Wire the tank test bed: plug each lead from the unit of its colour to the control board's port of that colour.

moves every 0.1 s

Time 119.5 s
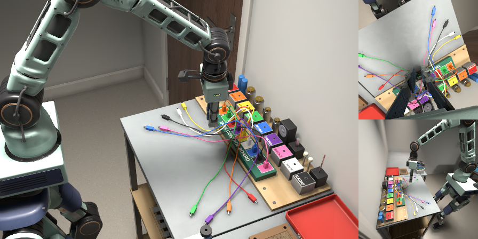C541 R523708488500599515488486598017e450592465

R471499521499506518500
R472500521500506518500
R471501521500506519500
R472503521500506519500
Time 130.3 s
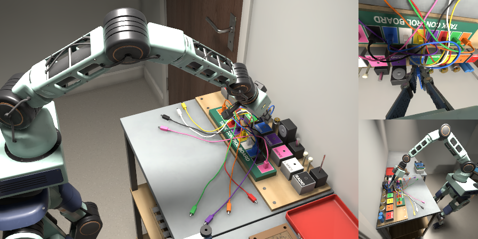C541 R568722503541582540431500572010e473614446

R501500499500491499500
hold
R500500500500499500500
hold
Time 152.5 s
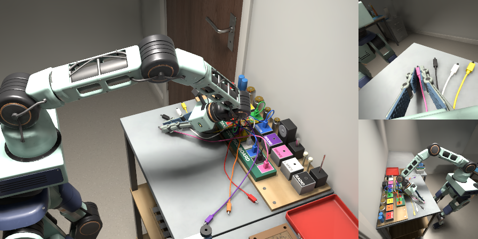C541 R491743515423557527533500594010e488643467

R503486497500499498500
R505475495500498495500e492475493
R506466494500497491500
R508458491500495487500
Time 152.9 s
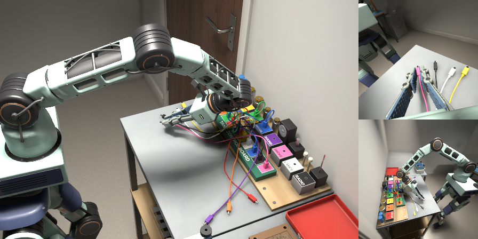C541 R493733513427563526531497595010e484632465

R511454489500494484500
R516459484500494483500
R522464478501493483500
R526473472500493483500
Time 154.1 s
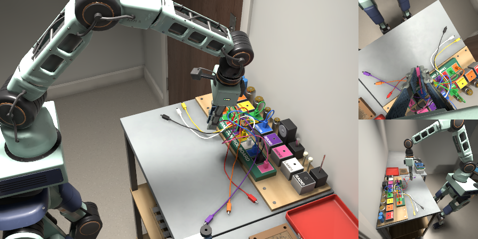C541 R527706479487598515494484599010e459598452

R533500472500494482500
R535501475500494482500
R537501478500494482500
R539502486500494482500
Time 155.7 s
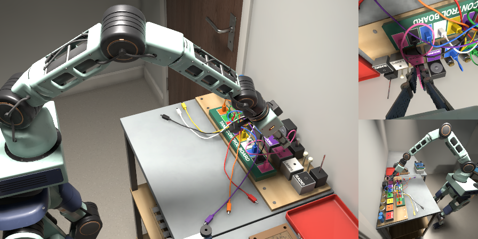C541 R578722477553582522462500592010e472612445

hold
hold
R499500503500508501500
R498500505500516501500
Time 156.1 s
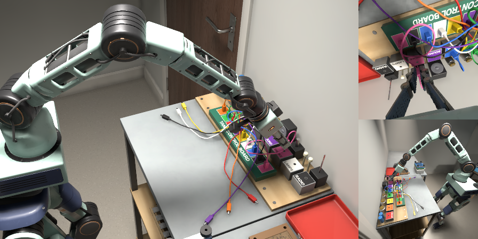C541 R577722477554582520466499594010e472612448

R498499506499519500500
R499499503499519500500
R500501501500519500500
R501502500499518500500
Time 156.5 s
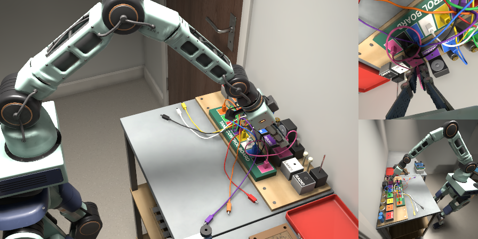C541 R577722479557582504493499600010e469609469

R501502500499512500500
R501500500
hold
hold
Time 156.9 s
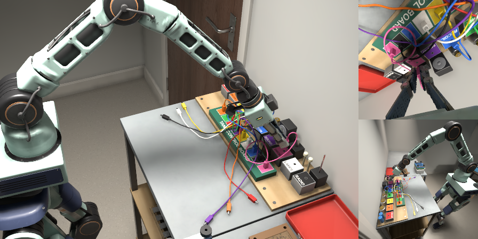C541 R577722479557582498504500600010e469611478

hold
hold
R500504500
R499508500
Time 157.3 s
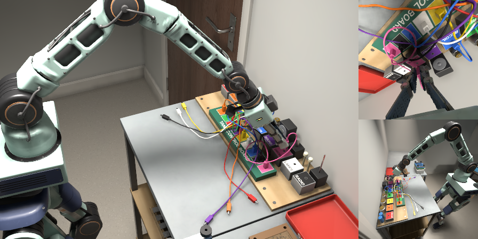C541 R577723479557582498504500600010e469611478

R500508501
R500506501
R500505500
R499506500
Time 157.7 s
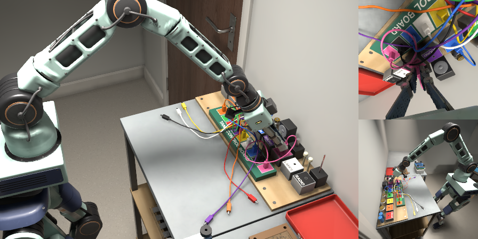C541 R577726479557582498504500600010e470612478

R499508500500500501500
R499510500
R498513500500500502500
R498517500
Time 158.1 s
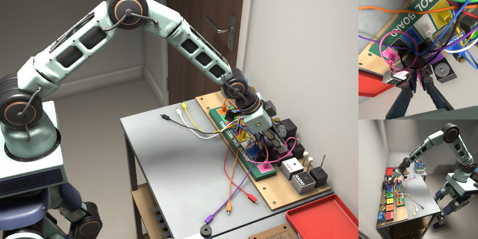C541 R577728479558582498504500600010e471614479

R498514500
hold
R499509500
R499505500500500502500
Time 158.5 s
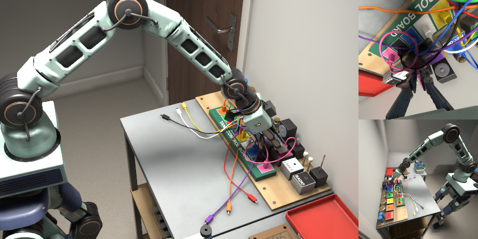C541 R577728479558582498504500600010e471614479

R499502500500500501500
R500500500
hold
hold
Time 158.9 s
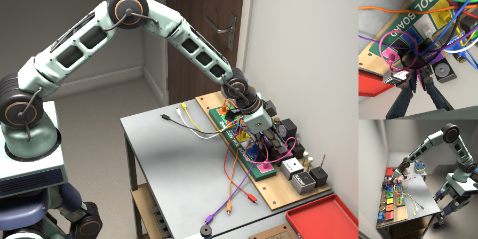C541 R577728479557582498504500600010e471614479

R500500500500500500510
R500500500500500500509
hold
hold
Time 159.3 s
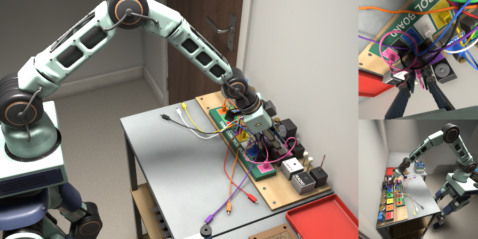C541 R577728479557582498504500600019e471614479

R498497500500500500497
R494492500
R489484500500499501500
R484476501499498503500
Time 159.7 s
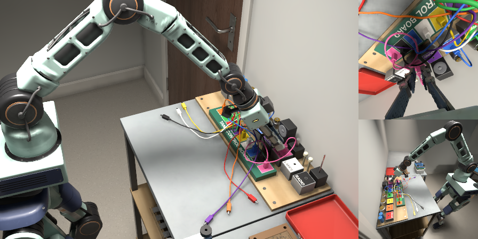C541 R574723479556582498503500600017e468610478

R482472500497496508500
R481472499495494512500
R481474495493493515500
R479478491493493516500
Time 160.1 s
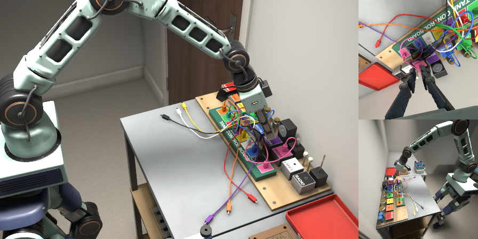C541 R565711478541591495493509599017e462603476

R479482486493493516500
R479488481493492516500
R479491479493492516500
R480495478494493516500
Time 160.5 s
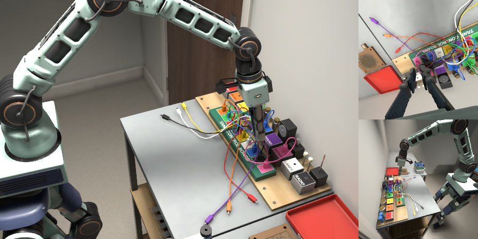C541 R556706469520597488479516597017e462602473

R480497478493493516500
R481499477493492516500
R482500477493492516500
R482502476493493516500
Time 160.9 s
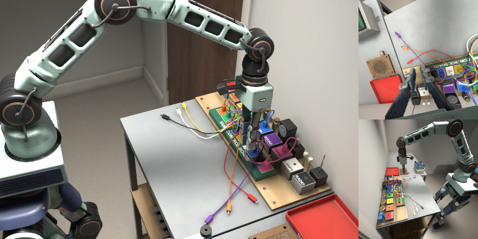C541 R547705459498598479464519591017e466606470

R483504476493493515500
R482505476493493516500
R483506476493493516500
R484507477493493515500
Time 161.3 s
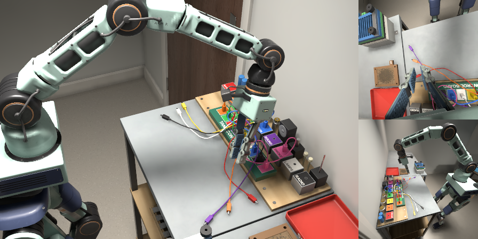C541 R540708448479592468450518585017e472612470

R484510478493492515500
R483513479493492516500
R485517480493492516500
R487521482493492516500
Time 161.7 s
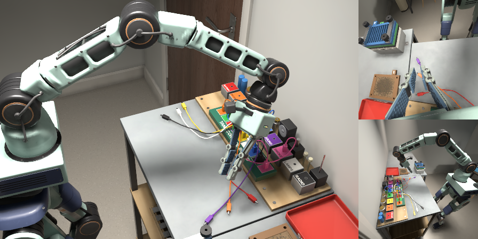C541 R533714439463581455437513576017e478621471

R491525487493493515500
R494529491493493515500
R497531495493493515500
R498531496494493514500
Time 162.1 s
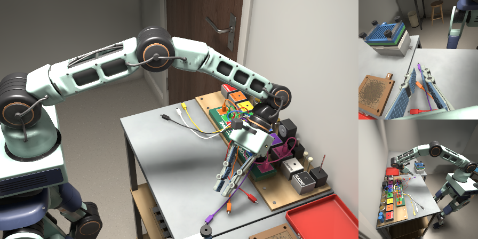C541 R531727436451565443427504568017e486640473

R498528497495494512500
R498521498497496507500
R499515499498497503500
R499509499
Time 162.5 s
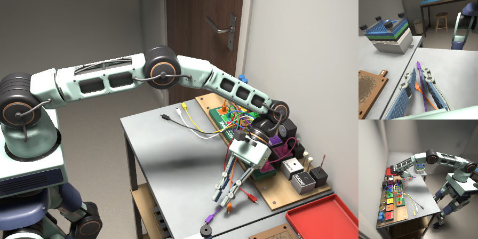C541 R530735435448557437423500564017e489654475

R500505499
R500502499500500500500
R500501500
hold
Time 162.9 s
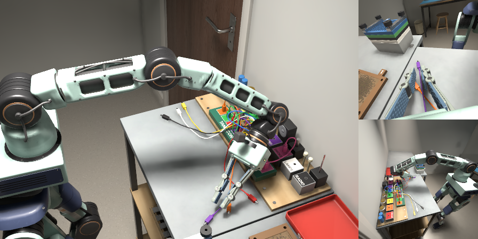C541 R530736435448557437423500564017e489655475

hold
R492502491
R485505483
R484508483
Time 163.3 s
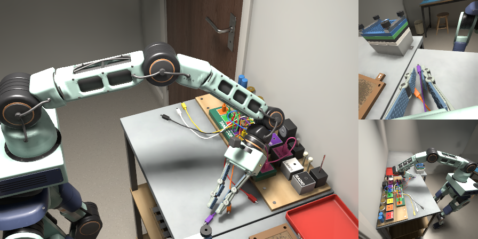C541 R526737430448557437423500564017e489651474

R489511488
R494510493
R497508496
R498505498
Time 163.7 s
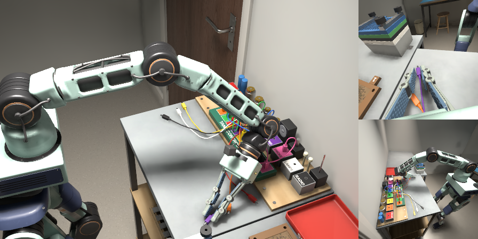C541 R524742427448557437423500564017e489650473

R499503499
hold
R500501500500500500483
hold
hold
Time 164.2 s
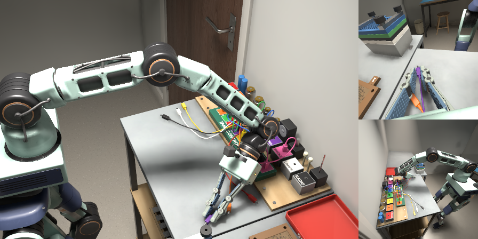C541 R524742427448557437423500564011e489651473

hold
hold
hold
hold
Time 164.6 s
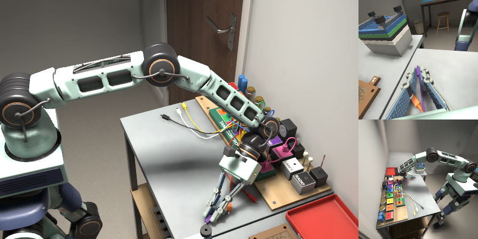C541 R524742427448557436423500564010e489651473

hold
R500494501501500500500
R501486503502501499500
R502474504503502495500
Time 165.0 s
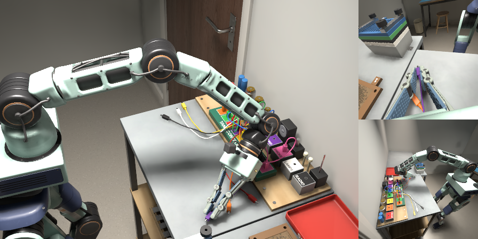C541 R524738428448559438423500564010e488648473

R502465504504504491500
R502457505506506488500
R502455507508506486500
R504455512509506485500
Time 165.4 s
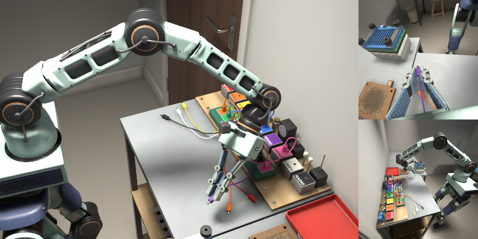C541 R525719430457574449429508570010e481626471

R505458518508507485500
R507466525508507486500
R510473531508506486500
R510480534508506486500
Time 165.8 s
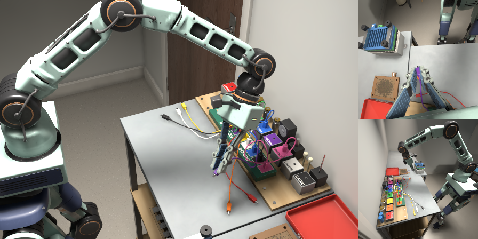C541 R528705442471588462439513578010e469609469

R511486537508507485500
R511491538509507485500
R511495536509506486500
R512497536508506485500
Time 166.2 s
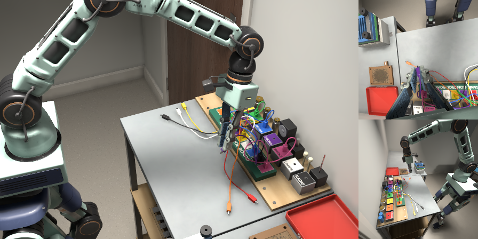C541 R533702458489597476450515585010e461601470

R514499536508506485500
R516500535509506485500
R519502534509506485500
R522503530508506485500
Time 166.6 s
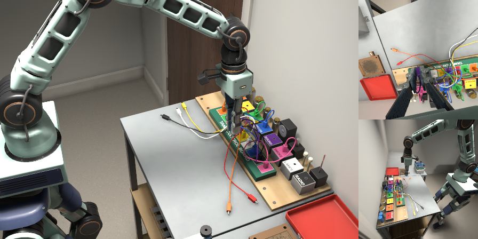C541 R540702474510599489462514591010e455596471

R524504527508506485500
R527506524509506484500
R530507521509506484500
R533509518509507485500
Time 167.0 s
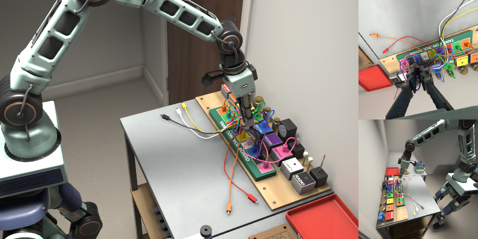C541 R552705484532595500474509596010e454596473

R534511515508507485500
R533514514508506484500
R532517513508506484500
R528522510506505488500
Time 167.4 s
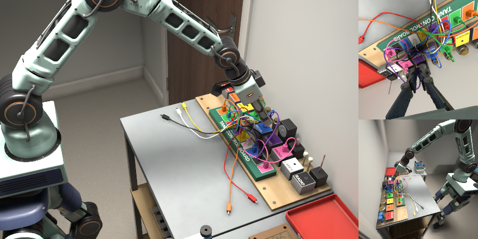C541 R566711490552585506484502599010e459600475

R522526506504503492500
R514524503503501495500
R506518500
R502511499
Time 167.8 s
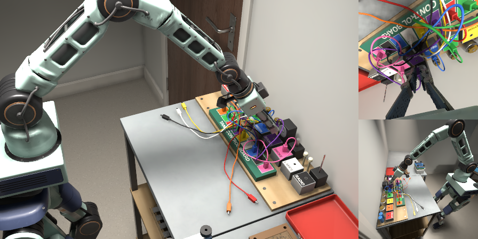C541 R572720492557582509486499599010e465606475

R501507500
R500504500
R500501500
hold
hold
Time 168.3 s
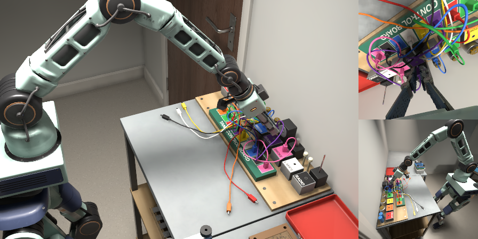C541 R572722492557582509486499599010e467607475

R500505500
R499510500
R499510500
R500507500
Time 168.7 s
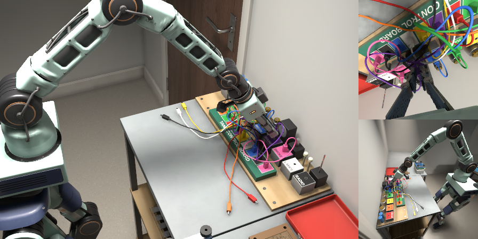C541 R572725492557582509486500599010e468609476

R500506500
R500506500
R499507500500500501500
R498510499
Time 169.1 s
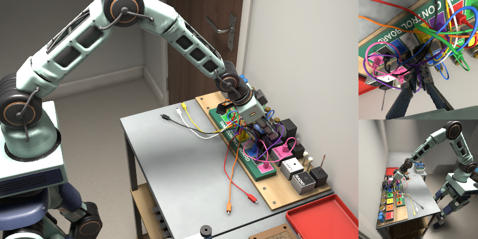C541 R572726492557582509486499599010e469610476

R498514499499500502500
R498518500499500503500
R498518500
R498516500
